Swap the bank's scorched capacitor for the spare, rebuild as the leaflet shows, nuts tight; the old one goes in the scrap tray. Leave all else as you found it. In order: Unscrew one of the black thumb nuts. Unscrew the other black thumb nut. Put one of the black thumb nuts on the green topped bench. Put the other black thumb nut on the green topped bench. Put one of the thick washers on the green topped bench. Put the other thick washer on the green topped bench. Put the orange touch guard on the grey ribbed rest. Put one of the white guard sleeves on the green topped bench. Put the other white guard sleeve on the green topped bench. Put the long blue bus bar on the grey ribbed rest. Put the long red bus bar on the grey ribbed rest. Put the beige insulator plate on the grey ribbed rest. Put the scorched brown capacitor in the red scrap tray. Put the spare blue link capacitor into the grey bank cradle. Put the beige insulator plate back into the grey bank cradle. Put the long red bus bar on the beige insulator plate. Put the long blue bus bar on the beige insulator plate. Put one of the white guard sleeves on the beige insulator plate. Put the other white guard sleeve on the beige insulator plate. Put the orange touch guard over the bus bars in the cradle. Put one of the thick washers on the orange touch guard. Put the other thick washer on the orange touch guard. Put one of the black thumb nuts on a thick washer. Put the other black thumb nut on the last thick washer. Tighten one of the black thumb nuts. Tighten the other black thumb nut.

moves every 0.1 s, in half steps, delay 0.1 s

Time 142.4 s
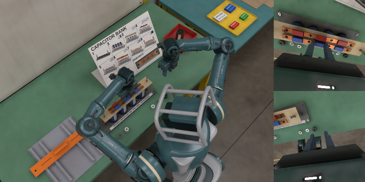C558 R531807465500600500571501570033e601775481 L478822434500600500571500570031e438769371

hold
L500502500500500500510
L500502500500500500507
hold
hold
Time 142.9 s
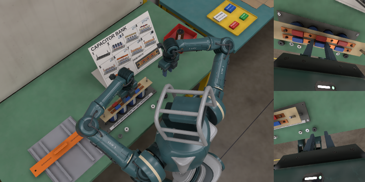C558 R531807465500600500571501570033e601775481 L478822434500600500571500571038e438769371

R497502496500500500506 L500494500
R492502489 L500476500
R487510478 L500454500
R479524465 L500438500
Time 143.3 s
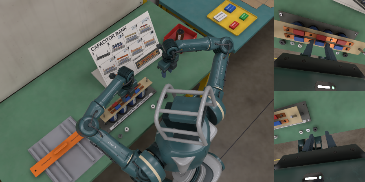C558 R529808462500600500571501570039e599774481 L478816434500600500571500570038e439767371

R469538452 L500446490e510474486
R463550441 L499470468
R460558435e444484502 L495502440
R458560434 L493534412
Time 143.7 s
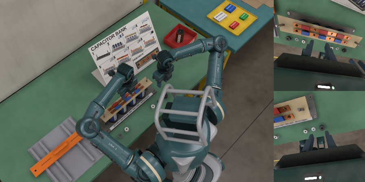C558 R521819450500600500571500570039e589771482 L478810427500600500571500570038e438763364

R458560437 L493560396
R461562443 L492580392
R469560452 L495590410500502500500e464534433
R479554465 L497592438
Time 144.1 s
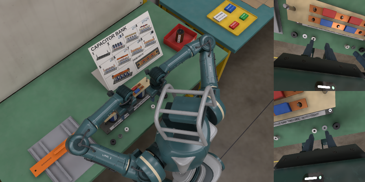C558 R513832437500600500571500570039e573771482 L476826405500600501571500570038e428770348

R489544479e467502497 L499578466
R495530491e484502498 L500556488
R497514496 L500532498
R500506500 L500514500
